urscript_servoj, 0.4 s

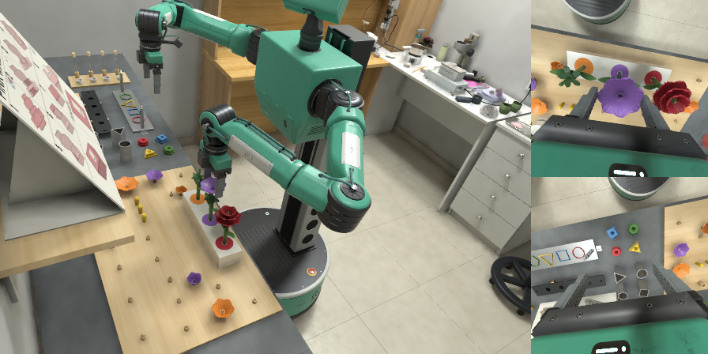R joints 95 57 -80 118 -81 102 -117, 496 -264 267, 0 0 -100, 2 100 0, 110. L joints 84 55 -77 122 90 -99 66, 484 239 197, 0 2 -100, 1 100 2, 72. Torso joints 613. Base. Camera 880 1002 922, -47 -63 -62, -86 50 15
servoj([1.6638, 0.9931, -1.3878, 2.0509, -1.4054, 1.7731, -2.0450]) # right
rq_move(0) # right
servoj([1.4632, 0.9519, -1.3417, 2.1239, 1.5784, -1.7348, 1.1516]) # left
rq_move(88) # left
set_torso([0.613])
set_base([0.000, 0.000, 0.0000])

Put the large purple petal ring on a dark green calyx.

servoj([1.6629, 0.9936, -1.3884, 2.0518, -1.4064, 1.7721, -2.0449]) # right
servoj([1.4280, 0.9571, -1.3650, 2.1284, 1.5345, -1.6996, 1.1475]) # left
rq_move(89) # left
set_base([0.000, 0.000, 0.0004])
